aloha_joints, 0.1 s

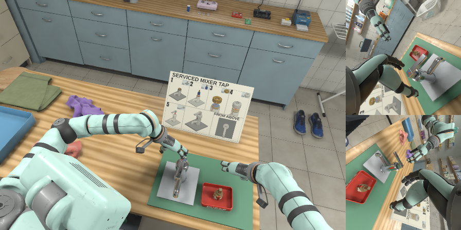R joints 37 123 -37 121 158 -41 -73, 414 -360 259, 40 -11 -91, 27 96 0, 60, tips 13 3 104, 18 75 105, 3 76 105. L joints 88 24 -58 93 100 -78 13, 452 -128 229, 20 0 -98, 0 100 0, 70, tips 13 2 105, 17 -80 106, 3 -80 106. Torso joints 246. Base. Camera -51 -203 1001, 67 11 -74, 23 -97 6
[1.534, 0.423, -1.004, 1.627, 1.740, -1.367, 0.229, 0.87, 0.013, 0.002, 0.105, 0.017, -0.080, 0.106, 0.003, -0.080, 0.106, 0.643, 2.148, -0.646, 2.117, 2.751, -0.720, -1.276, 0.75, 0.013, 0.003, 0.104, 0.018, 0.075, 0.105, 0.003, 0.076, 0.105, 0.246, 0.000, 0.000, 0.000]

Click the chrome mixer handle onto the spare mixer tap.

[1.519, 0.591, -0.994, 1.893, 1.696, -1.392, 0.336, 0.87, 0.013, 0.002, 0.104, 0.017, -0.080, 0.106, 0.003, -0.081, 0.105, 0.644, 2.148, -0.648, 2.116, 2.752, -0.720, -1.278, 0.74, 0.013, 0.003, 0.104, 0.018, 0.075, 0.105, 0.003, 0.076, 0.105, 0.246, 0.000, 0.000, 0.000]
